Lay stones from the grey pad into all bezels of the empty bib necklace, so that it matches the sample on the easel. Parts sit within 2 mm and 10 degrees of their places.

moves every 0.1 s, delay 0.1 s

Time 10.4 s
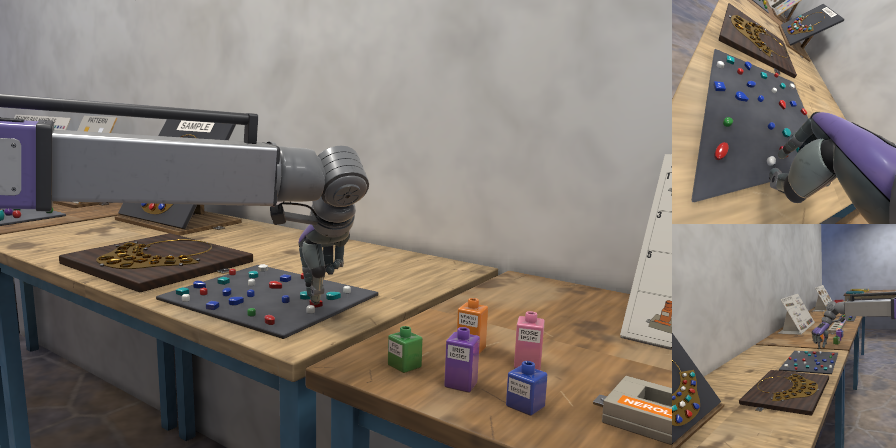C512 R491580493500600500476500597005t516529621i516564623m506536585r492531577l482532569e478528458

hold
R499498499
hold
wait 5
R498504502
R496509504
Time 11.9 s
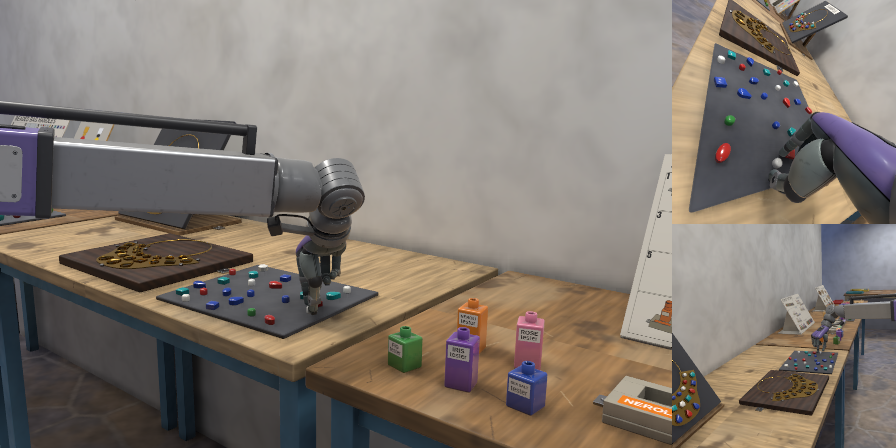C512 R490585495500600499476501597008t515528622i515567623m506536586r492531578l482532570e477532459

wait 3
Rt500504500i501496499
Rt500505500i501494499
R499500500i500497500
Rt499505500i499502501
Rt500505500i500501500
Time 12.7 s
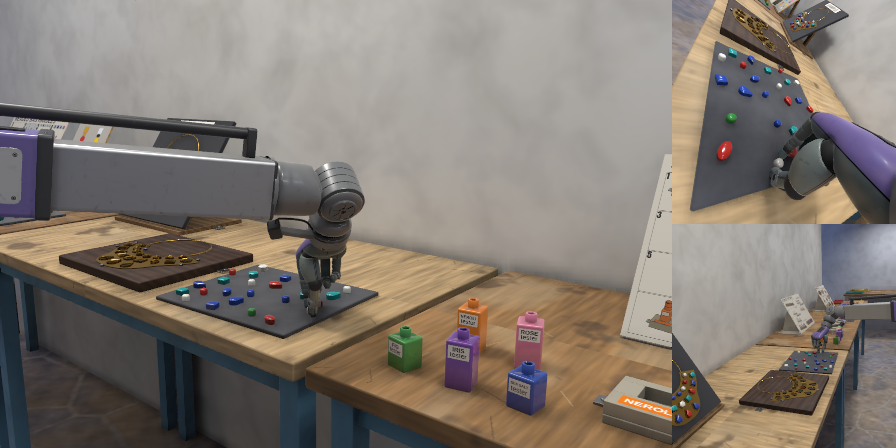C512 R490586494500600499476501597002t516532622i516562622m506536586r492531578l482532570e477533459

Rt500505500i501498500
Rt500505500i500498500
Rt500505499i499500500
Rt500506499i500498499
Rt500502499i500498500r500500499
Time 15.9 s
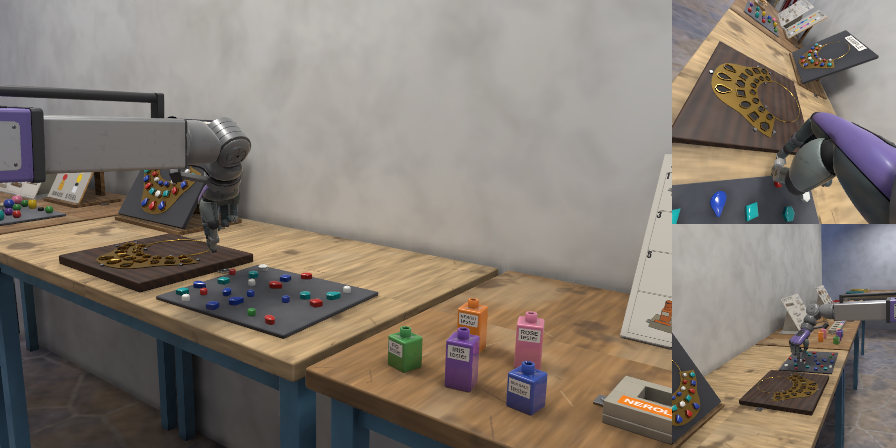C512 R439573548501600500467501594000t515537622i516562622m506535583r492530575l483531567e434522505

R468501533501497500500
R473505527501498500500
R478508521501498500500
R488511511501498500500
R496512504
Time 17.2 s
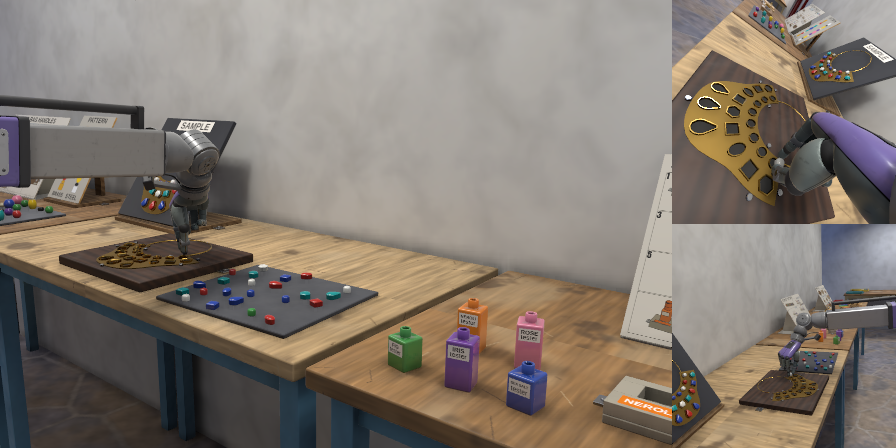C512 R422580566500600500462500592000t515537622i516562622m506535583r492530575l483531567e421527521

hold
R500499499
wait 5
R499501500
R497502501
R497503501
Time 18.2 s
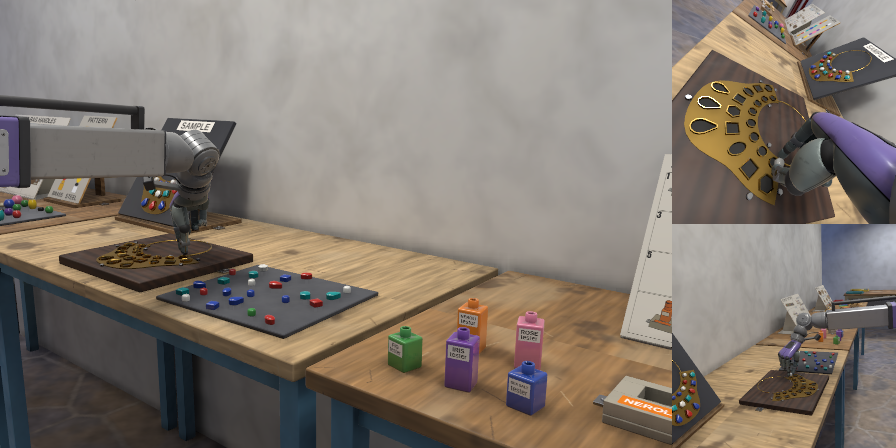C512 R422580566500600500462500592000t515537622i516562622m506535583r492530575l483531567e421527521

R498503500
R499503499
R499503499
R500502499
R500501499
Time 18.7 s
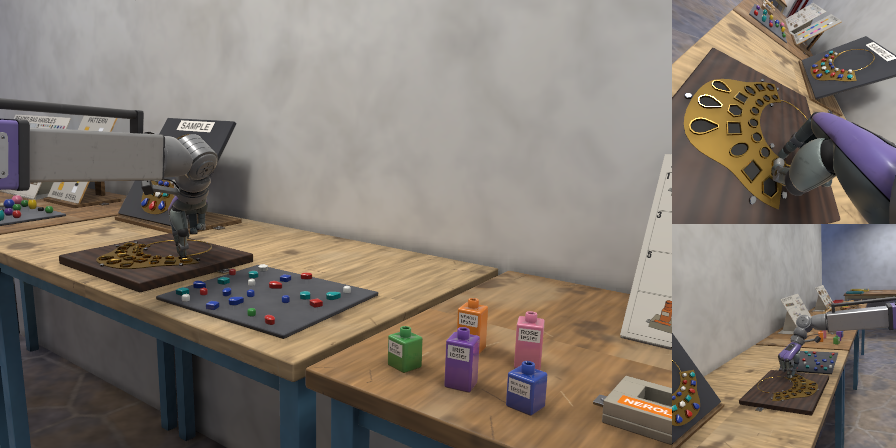C512 R421582566500600500462500592000t515537622i516562622m506535583r492530575l483531567e420529521

hold
hold
R500499499
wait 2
Rt501498500i500501500m500500499r500500498
Rt501499500
Rt501499500i500501500
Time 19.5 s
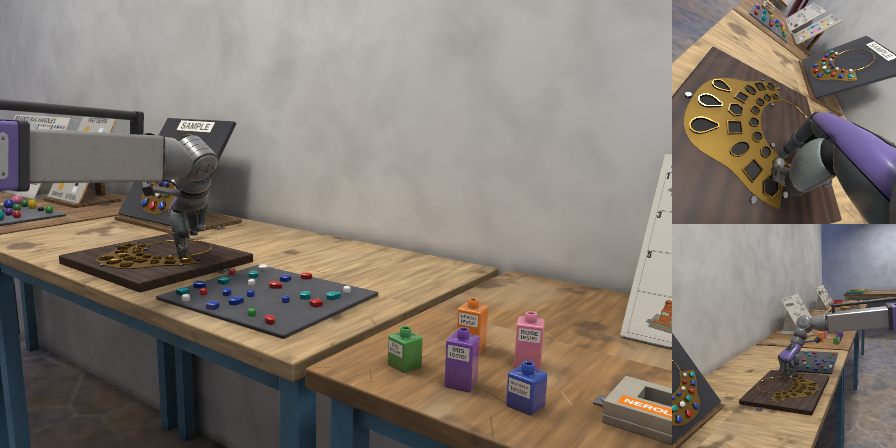C512 R421582566500600500462500592000t515536622i516562622m506535583r492530574l483531567e420529521

Rt500498500
Ri500501500
hold
Rt499497500
hold
Rt499497501i500501500
hold
Rt500498500
Rt499497500i499502500
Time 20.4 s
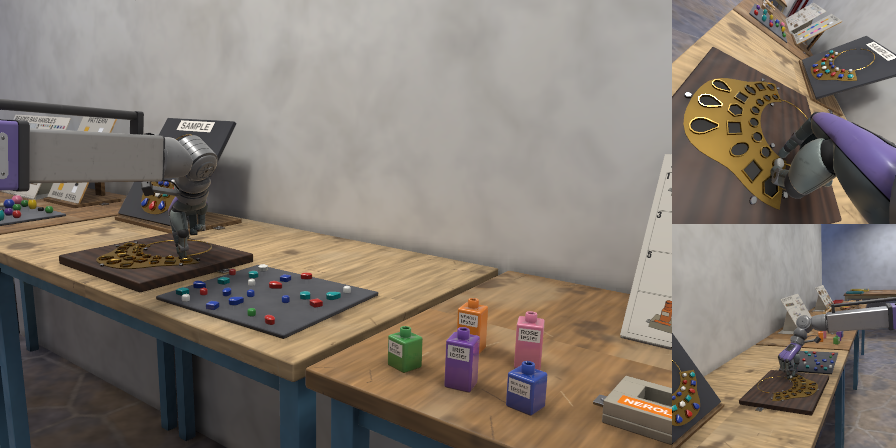C512 R421582566500600500462500592001t515534622i516565622m506535582r492530574l483531566e420529521

hold
R500496499t500493501i500502501m500501503r499501503l500501502
R500491499t500492501i500502501
R503486497t500492500m500501503l500501502
R508482493t500497500m500501502r500500502l500501502
R517482488500499500500t500501500l500501502
R527486483500497500500m500500501
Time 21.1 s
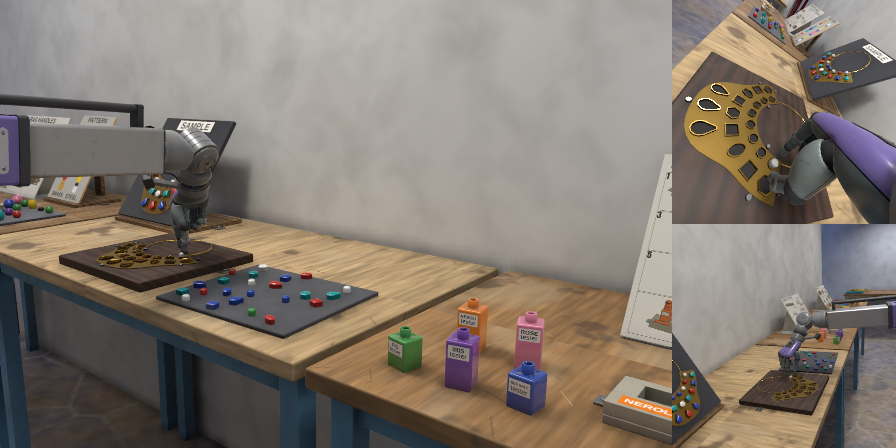C512 R422578565500600500462500592011t515526622i515568623m506536586r491531577l482532569e421526520

R536493478500495500500
R541497474500492500500l500500501
R542499474500491500500
R539500475500491500500
R532503479500491500500
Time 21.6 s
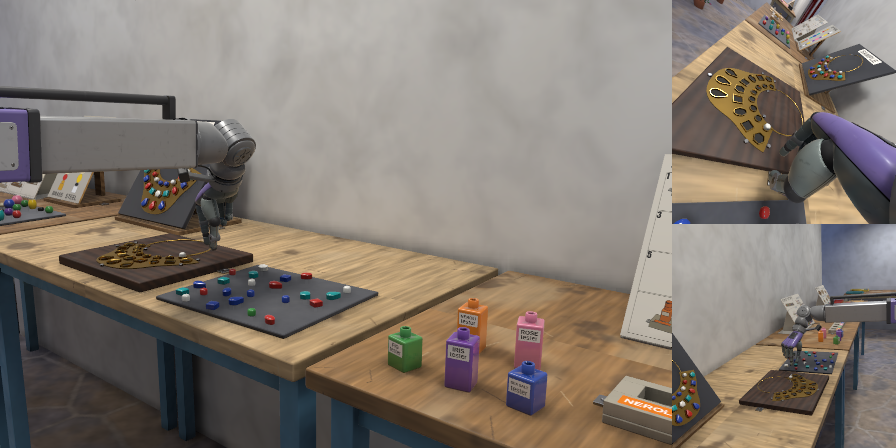C512 R440574554501600500452500588009t515528622i515568623m506536587r491531579l482532570e439523513

R525508483499491500500
R516512490499492500500
R507513495500493500500
R502510498500496500500
R500504499
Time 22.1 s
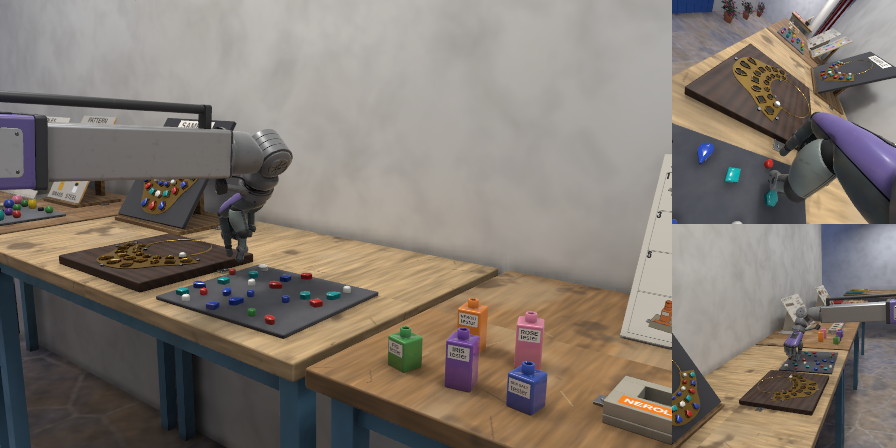C512 R451579548500600500440500580009t515528622i515568623m506536587r491531579l482532570e452527510

hold
hold
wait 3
R498503500
R496508501
R496510501
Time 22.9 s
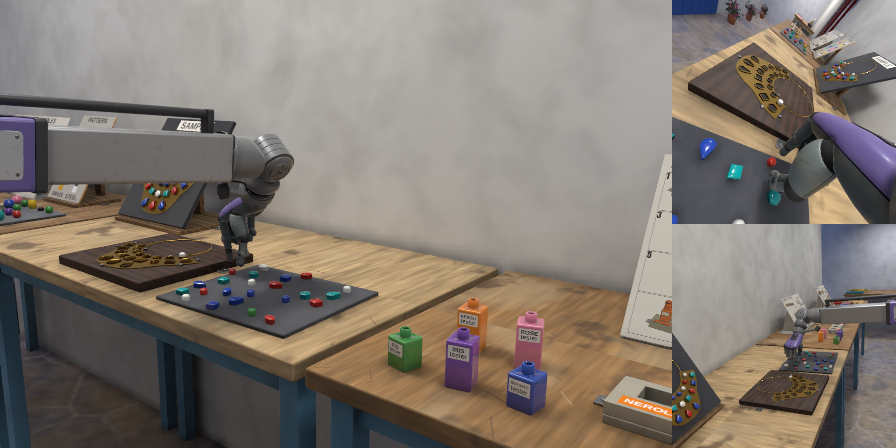C512 R451581548500600500439500579009t515528622i515568623m506536587r491531579l482532570e453528511

R497510500
R498508499
R499506499
hold
hold
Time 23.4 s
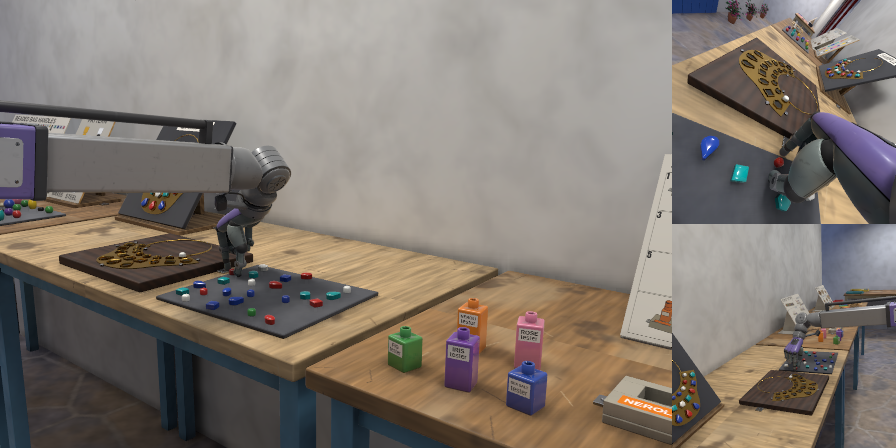C512 R450586548500600500439500579009t515528622i515568623m506536587r491531579l482532570e451533511

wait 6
R499500500t499501500
hold
hold
hold
Rt500504500i500496500
Rt500506500i500494499
hold
Rt500506500
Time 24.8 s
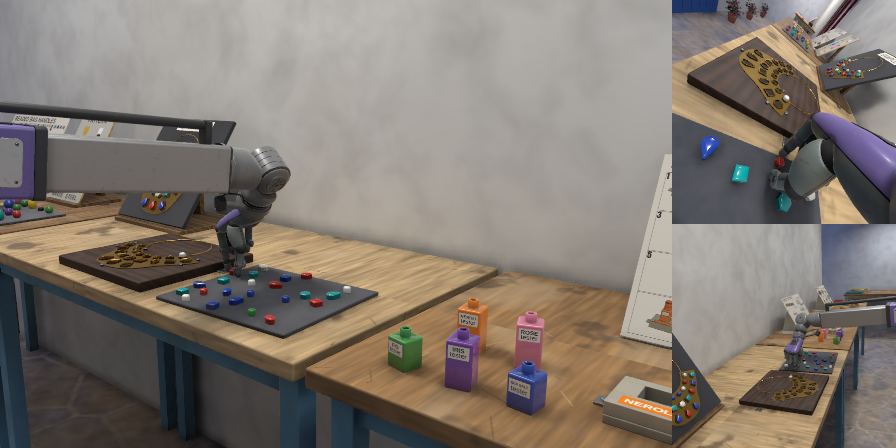C512 R450586548500600500439500579004t515530623i516563622m506536587r491531579l482532570e451533511

Rt500506499i500501500
Rt500506499
Rt500505499i500502500
Rt500504500
Rt500504500i500502501
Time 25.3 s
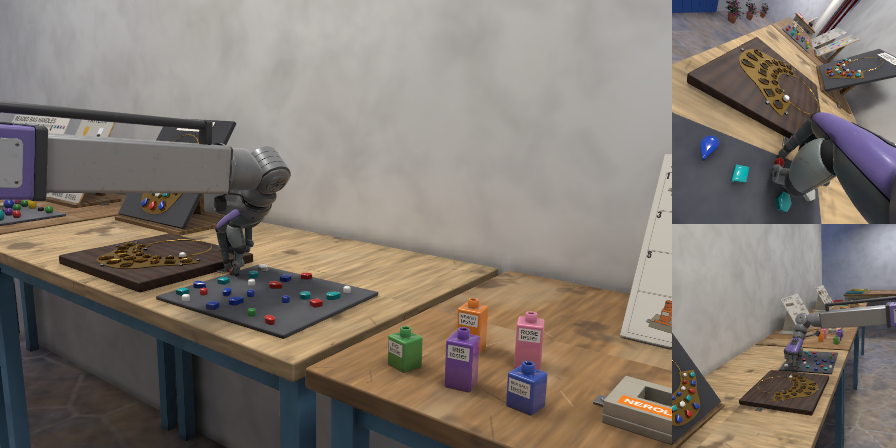C512 R450586548500600500439500579000t515536622i516564622m506536587r491531579l482532570e451533511

Rt500504500i499507501
Rt500505500
Rt500505499
Rt500506499
Rt500504498i500494499m500499499r500500498l501500499
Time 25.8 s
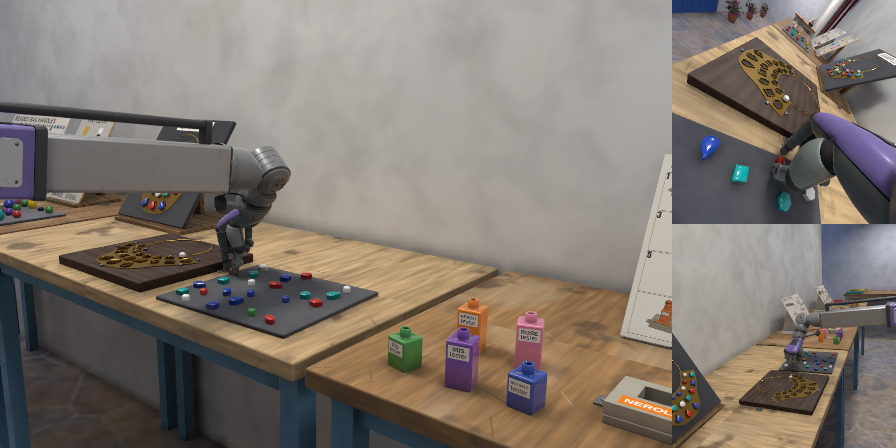C512 R450586548500600500439500579000t515539623i515570623m506537587r491531579l482532570e451533511

Rm500499497r500499497l501499498
Rm500498496r500499496l501499498
Ri500498500r500499496l501500498
Rm500498497
hold
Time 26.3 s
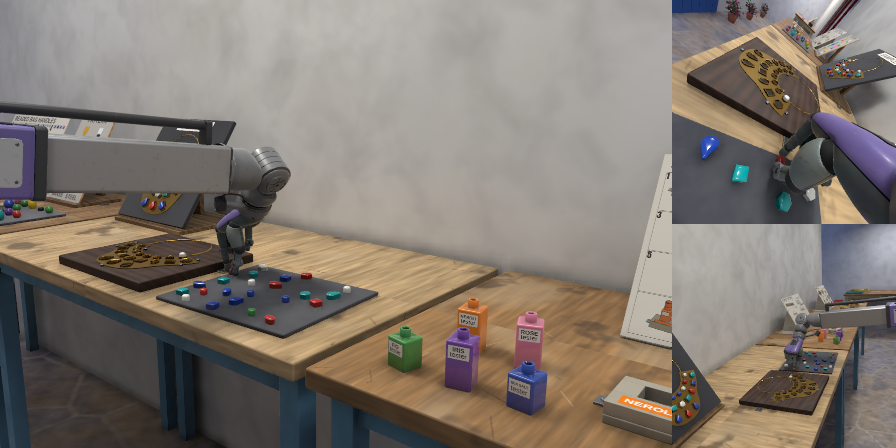C512 R450586548500600500439500579000t515540622i515566623m506536584r491530575l482532567e451533511

hold
Rm500499498
Rr500500498
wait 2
R500499499
R500498499
R500493499
R499486500
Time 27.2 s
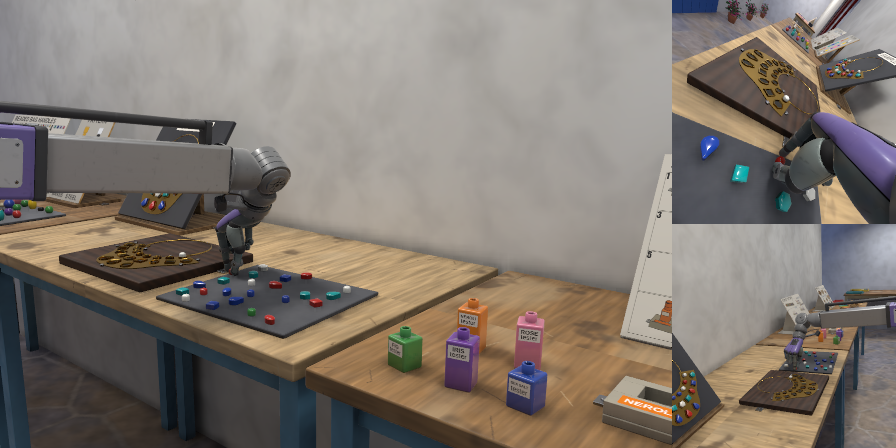C512 R450586548500600500439500579000t515540622i515565623m506535583r491530574l482532566e451533511

R497479501
R492475503
R480477508500499500500
R468482514500498500500
R457490519500497500500
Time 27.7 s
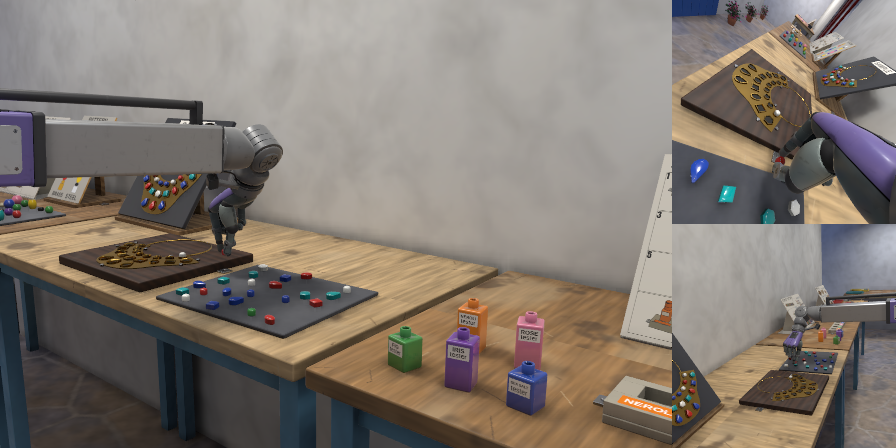C512 R446577550500600500439500579000t515540622i515565623m506535583r491530574l482532566e448525513

R452496522500497500500
R452499522500497500500
R456500520500497500500
R464503516501496501500
R473506511501496501500
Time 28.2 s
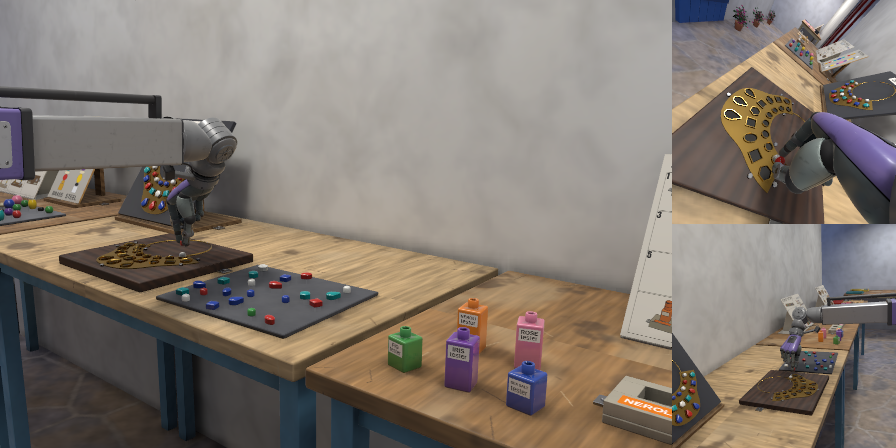C512 R422575562501600499434501575000t515540622i515565623m506535583r491530574l482532566e429523523

R484510507
R494512502500498500500t501503499
R499508500
R500502499
hold
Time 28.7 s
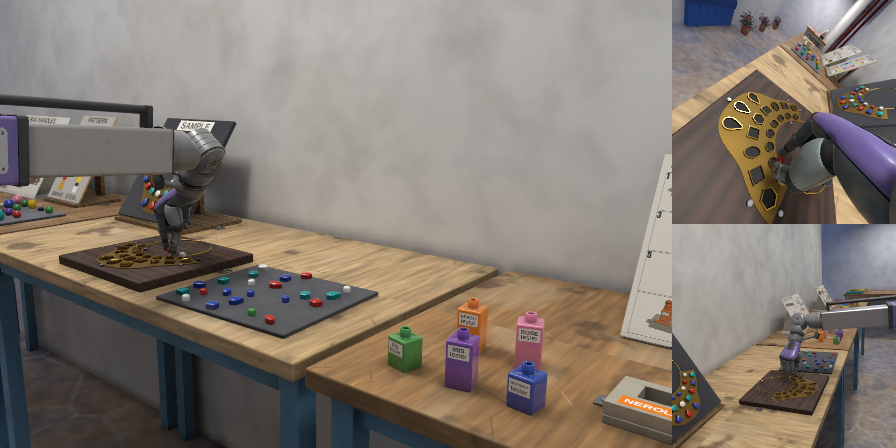C512 R416579565500600500431501573000t516540622i515565623m506535583r491530574l482532566e423527526

hold
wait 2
Rt499503500
hold
Rt500503499
Rt500504499i500498500
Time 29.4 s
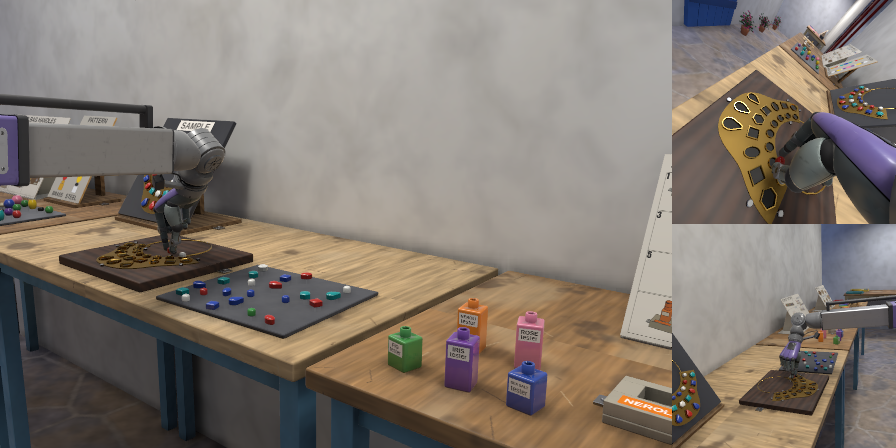C512 R416579565500600500431501573000t515539622i515565623m506535583r491530574l482532566e423527526

hold
hold
hold
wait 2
R500500498
R499502497
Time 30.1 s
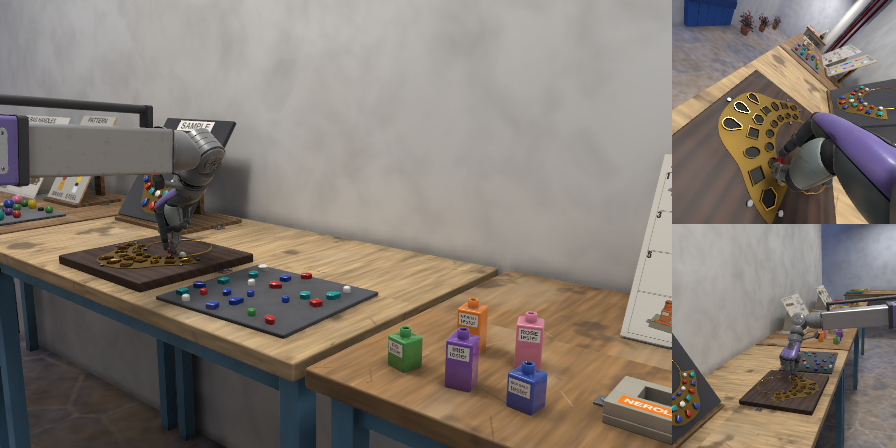C512 R416579565500600500431501573000t515540623i515565623m506535583r491530574l482532566e423527526

R498503497
R498503498
R499503498
R500503498
R500502499
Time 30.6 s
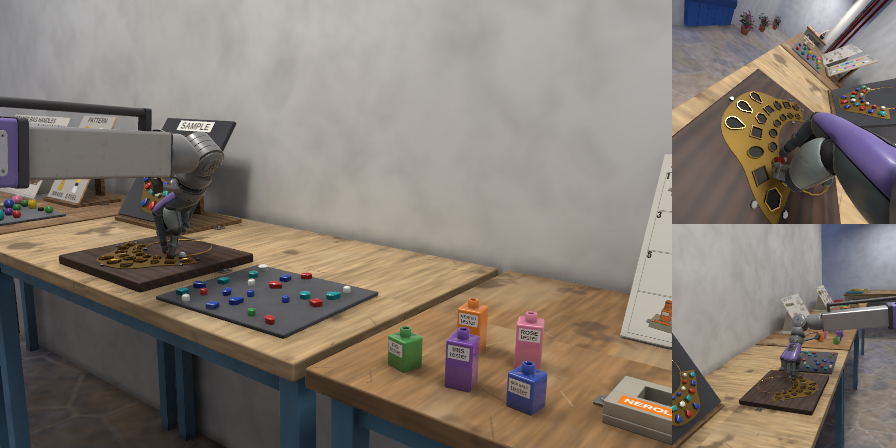C512 R415581564500600500431500573000t515540623i515565623m506535582r491530574l482532566e423528526

R500501499
hold
hold
R500499499
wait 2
Rt499496501i500501500
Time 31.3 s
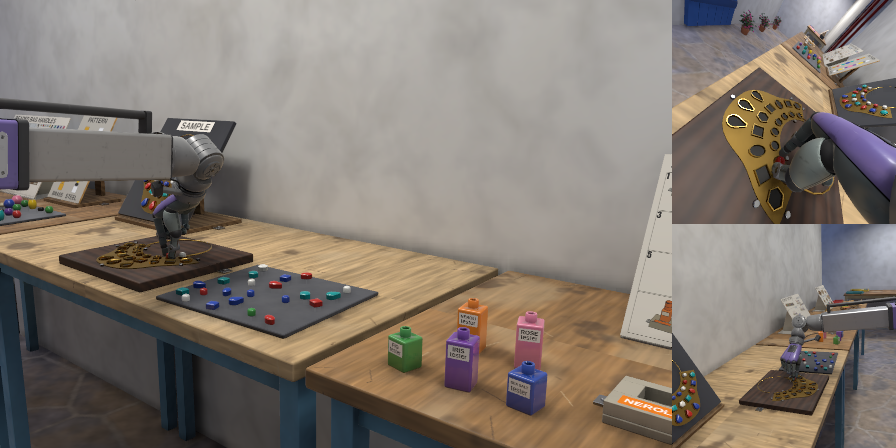C512 R415582564500600500431500573000t515540623i515565623m506535582r491530574l482532566e423529526

hold
Rt499496501
Rt499496501i500501500
hold
Rt500496501
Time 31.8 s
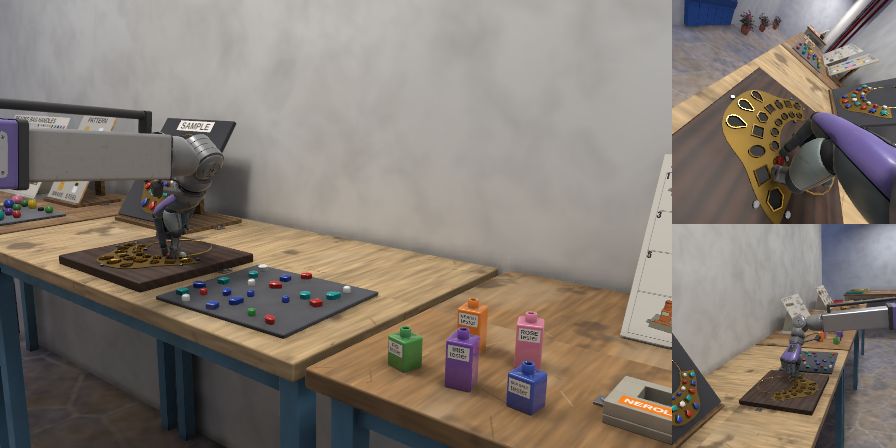C512 R415582564500600500431500573000t514536623i515566623m506535582r491530574l482532566e423529526

Ri499502500
hold
Rt501498500i500502500
Ri500502500
hold
Ri500501500
Ri500499500
R500497499
R500494499
R500491499i499501500
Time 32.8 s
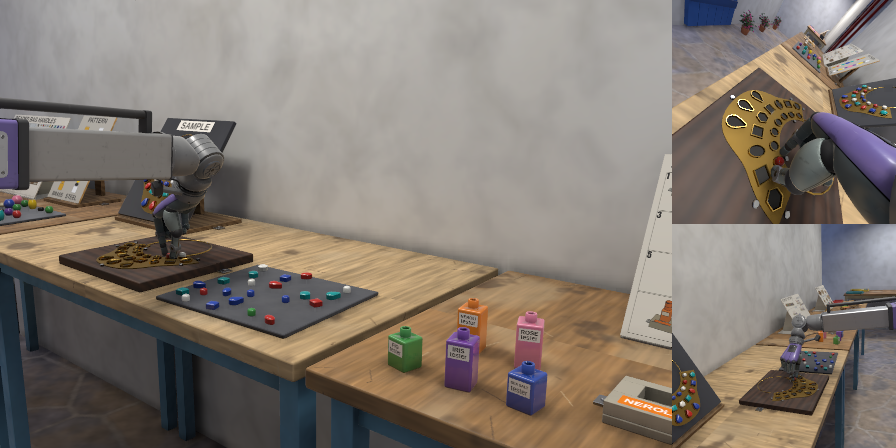C512 R415582564500600500431501573001t515535623i515568623m506534582r491530574l482532566e423529526

R500488499t500499500i500502500
R501488500i501501500
R502490501i501501500
R502494502
hold
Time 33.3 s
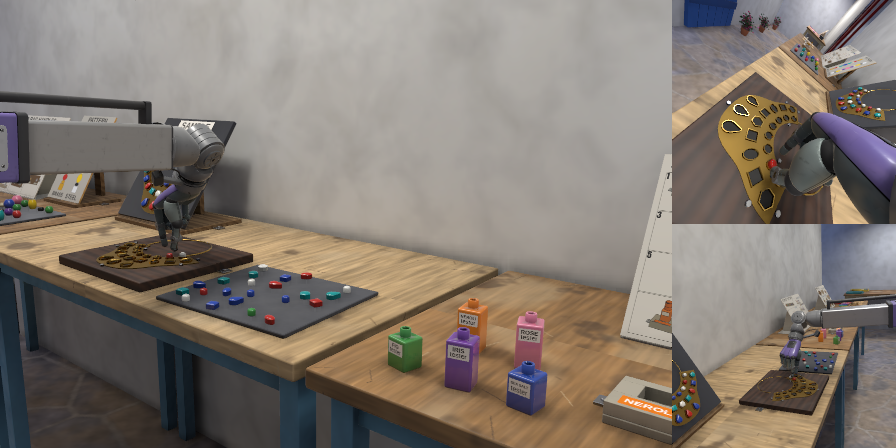C512 R416577564500600500431501573003t515534623i516569623m506534582r491530574l482532566e423525526

hold
hold
Ri501501500
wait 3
R503494497t500494499i499497500m500501503r500501503l500500504
R507490494
R514490488500503500500m500501503
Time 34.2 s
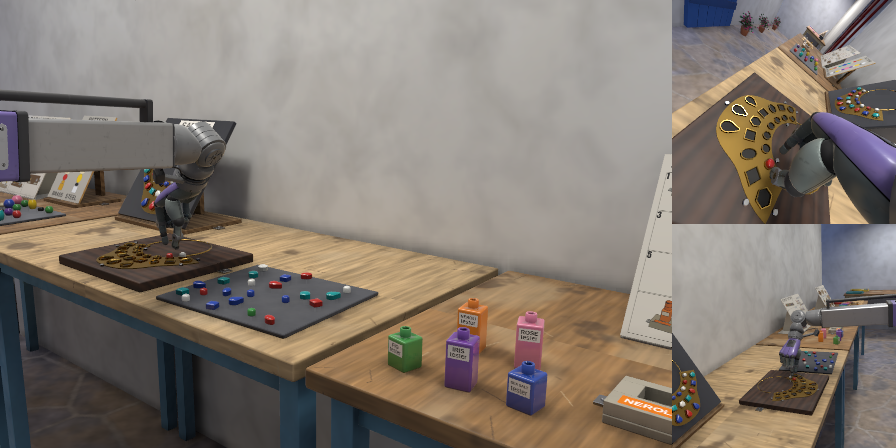C512 R416576565500600500431501573004t515533623i517570623m506535583r492531575l482532567e423524526

R521492482500506500500i499499500m500501503r500500501l500501502
R530494476500509500500m500501502
R537495472500510500500
R543496468500512500500
R546496465500512500500
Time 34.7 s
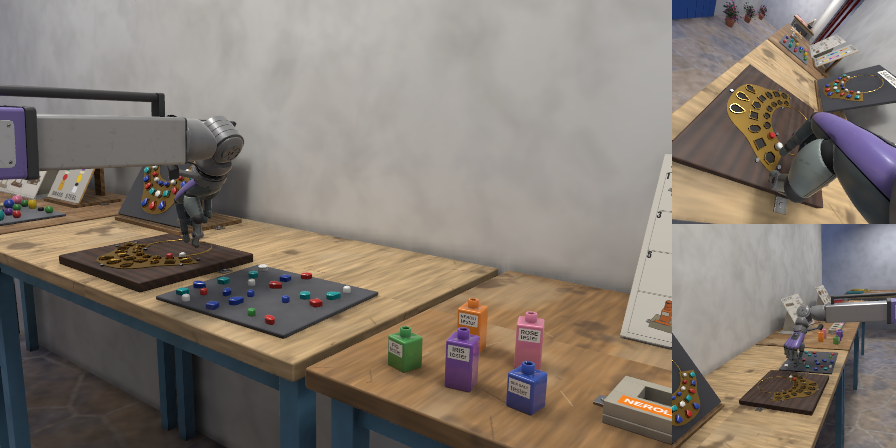C512 R430573554500600500441500581009t515528622i515567623m506536587r492531578l482532571e432522516

R548498463500512500500
R547501464500512500500
R544503467500513499500
R539503470500512499500
R531507475500512499500
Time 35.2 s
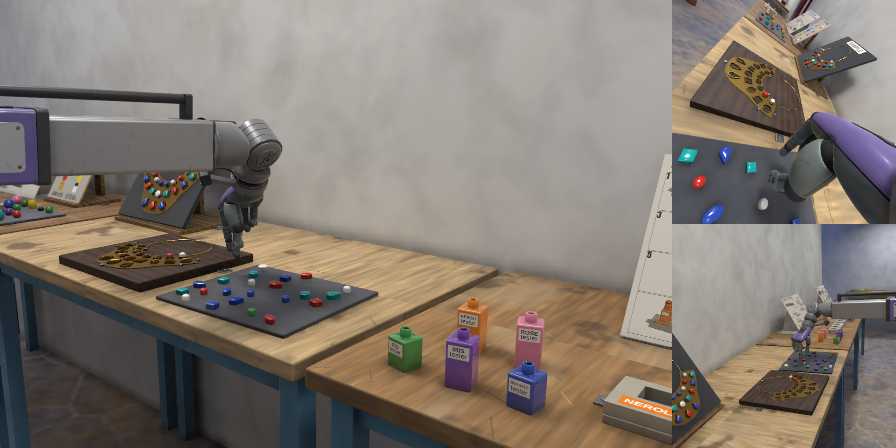C512 R454573536500600500461500592009t515528622i515567623m506536587r492531578l482532571e448522498

R523511481500512500500
R512514490500510500500
R505514496499507499500
R500508499499504499500
R499502500
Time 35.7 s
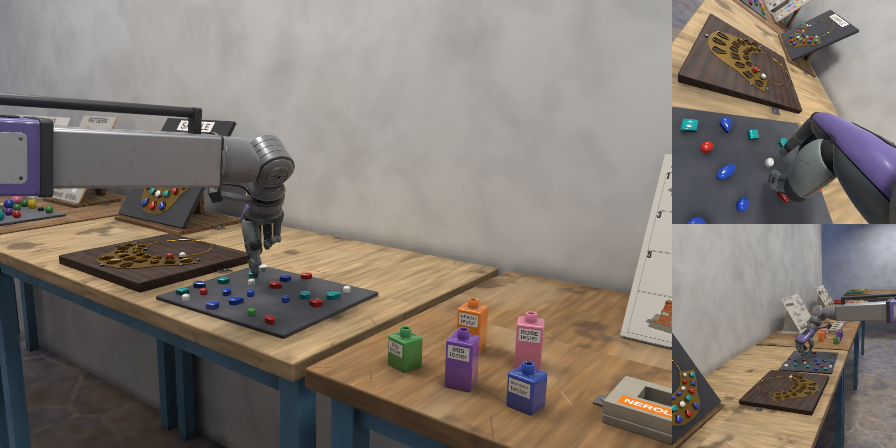C512 R462580530500600500476500597009t515528622i515567623m506536587r492531578l482532571e453527489

hold
hold
hold
hold
hold
R499499499
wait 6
R498504501
R497509502
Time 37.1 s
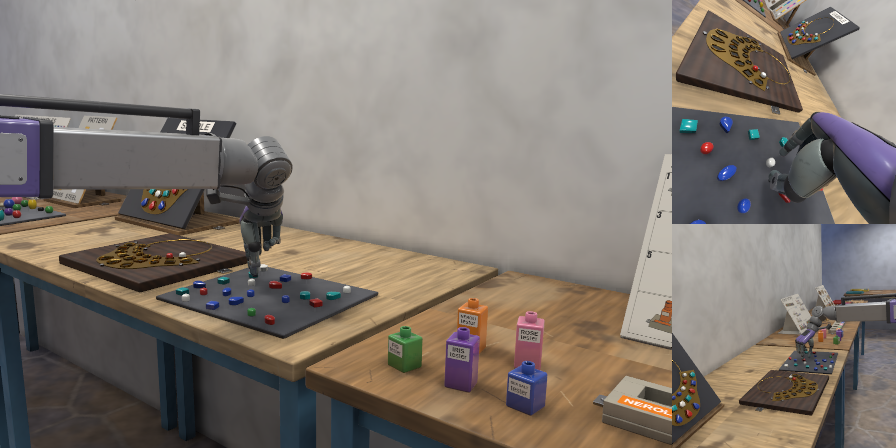C512 R462580530500600499477501597009t515528622i515567623m506536587r492531578l482532571e452527489

R497511502
R498511501
R499508500
R500506499
R500503499
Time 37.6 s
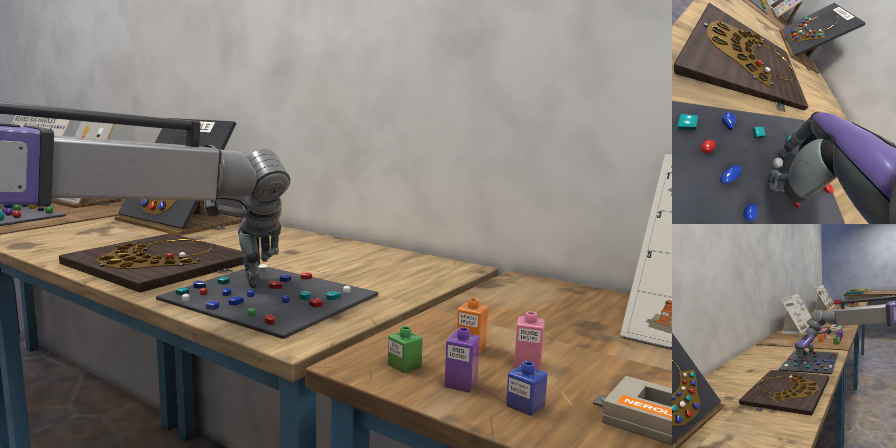C512 R461585531500600499477501597009t515528622i515567623m506536587r492531578l482532571e451532490

hold
hold
Rt500504500i500498500
Rt500506500i500497500
Ri500497500
Rt500506500i500496500
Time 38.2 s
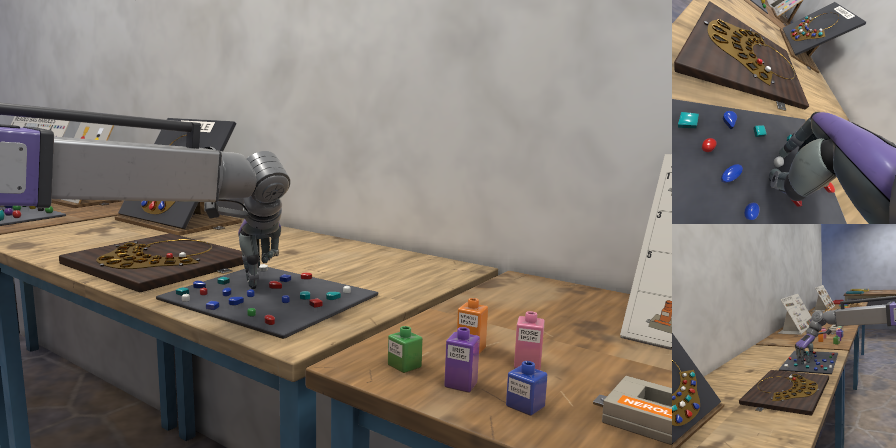C512 R461586531500600499477501597005t515531622i515565623m506536587r492531578l482532571e451533490

Rt500506499i501495499
Ri501495499
Rt500505499
Rt500502499i499502500m500500499r500500499l501500500
Rm500499497r500499497l501500498
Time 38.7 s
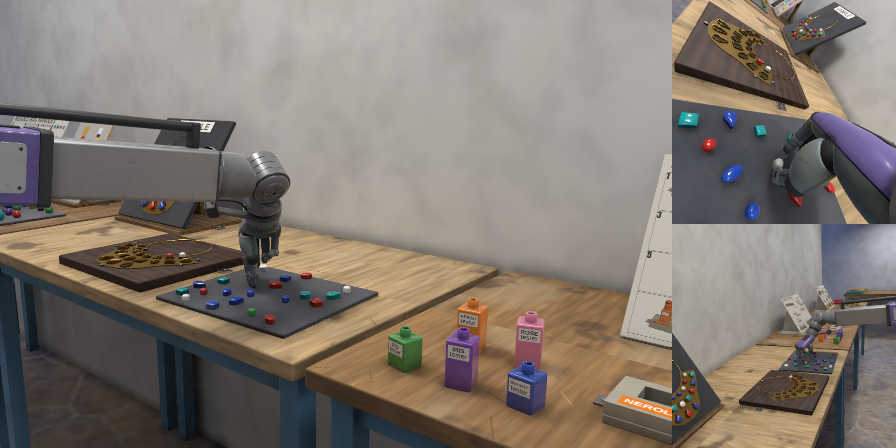C512 R461586531500600499477501597000t515535622i516561622m506536587r492531578l482532571e451533490

Rm500499497r500499496
Rm500499497l501500498
Rm500499498r500499497l501500498
Rm500499498
hold
hold
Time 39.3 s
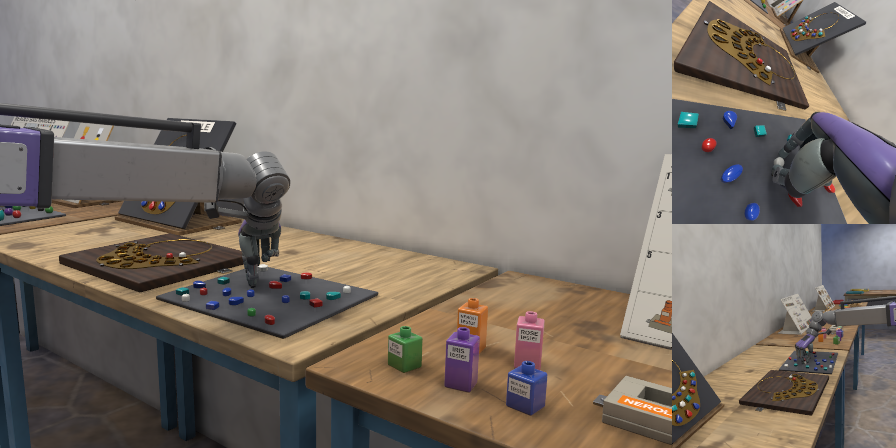C512 R461586531500600499477501597000t515536621i516563622m506535583r492530574l482532567e451533490

R500497499
R500492499
R499486500
R497479501
R493475504
